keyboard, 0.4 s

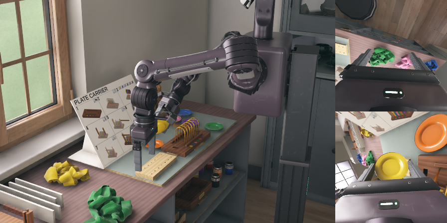R -35 823 1940, -48 68 -55, 41 73 55, 93. L -68 687 1348, 0 100 0, -31 0 -95, 110. Base. Camera 973, 0 36 93, 100 0 0

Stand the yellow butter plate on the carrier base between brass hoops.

R> d44 r33 w28 k14 e22 l22 x6
